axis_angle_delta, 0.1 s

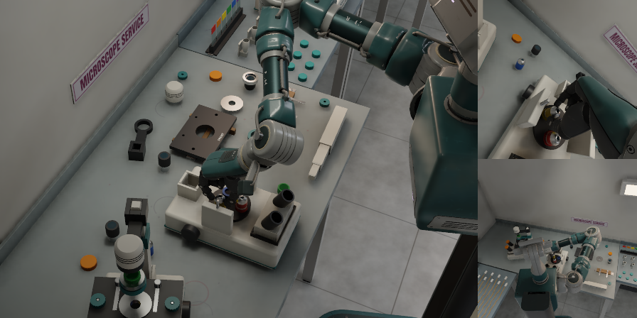R 455 -24 104, -2 -1 -100, 95 -30 -1, 11, tips 17 28 123, 15 65 125, 7 45 69, -10 42 62, -22 40 56. Base. Camera 385 862 1186, 3 -68 -73, -99 -9 5

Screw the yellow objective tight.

position: 0.0 0.0 0.0; rotation: -0.10 0.38 -0.92 0.1; gripper: 1.4; thumb: -0.8 -0.1 0.0; index: 0.7 0.0 0.0; middle: 0.0 0.0 -0.1; little: 0.1 0.0 -0.1
base: 0.0 0.0 0.0
